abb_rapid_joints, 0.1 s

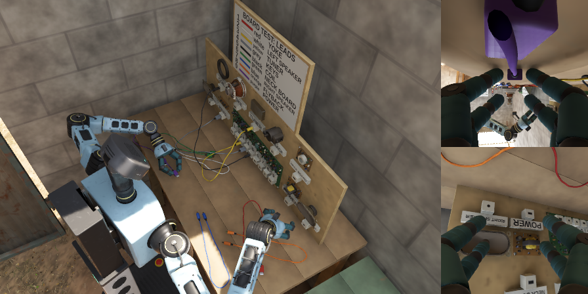R joints 95 111 -79 136 86 -58 -71, 434 -367 156, 71 13 -69, -17 98 0, 65, tips 19 -41 131, 19 41 131, -19 41 131, -19 -41 131. L joints 54 86 -71 122 137 -57 -173, 350 169 28, -8 -83 -56, 100 -9 0, 25, tips 19 21 131, 19 -21 131, -19 -21 131, -19 21 131. Torso joints 554. Base. Camera -174 -710 1318, 45 49 -75, 74 -68 0
T_ROB_R: MoveAbsJ [95.5,110.7,-79.5,136.4,86.3,-57.9,-70.8], vmax, fine, tool0;
T_ROB_R: g_MoveTo 65.3;
T_ROB_R: Set_thumb [18.8,-40.6,130.7];
T_ROB_R: Set_index [18.6,40.9,131.2];
T_ROB_R: Set_middle [-18.6,40.8,131.2];
T_ROB_R: Set_ring [-18.6,-40.9,131.0];
T_ROB_L: MoveAbsJ [54.1,85.9,-70.6,122.2,136.6,-56.8,-173.0], vmax, fine, tool0;
T_ROB_L: g_MoveTo 25.3;
T_ROB_L: Set_thumb [18.7,20.9,131.2];
T_ROB_L: Set_index [18.6,-20.7,130.8];
T_ROB_L: Set_middle [-18.6,-21.1,131.2];
T_ROB_L: Set_ring [-18.6,20.5,130.9];
Set_torso [553.6];
Set_base [0.0,0.0,0.0];

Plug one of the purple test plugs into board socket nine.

T_ROB_R: Set_thumb [18.8,-40.8,130.7];
T_ROB_R: Set_index [18.6,40.7,131.1];
T_ROB_R: Set_middle [-18.6,41.0,131.2];
T_ROB_R: Set_ring [-18.6,-41.1,131.0];
T_ROB_L: MoveAbsJ [54.2,85.8,-70.6,122.0,136.6,-56.9,-172.8], vmax, fine, tool0;
T_ROB_L: g_MoveTo 16.3;
T_ROB_L: Set_thumb [18.7,16.0,131.2];
T_ROB_L: Set_index [18.6,-16.7,130.8];
T_ROB_L: Set_middle [-18.6,-16.1,131.2];
T_ROB_L: Set_ring [-18.6,15.6,130.9];
Set_base [-0.1,0.0,0.0];
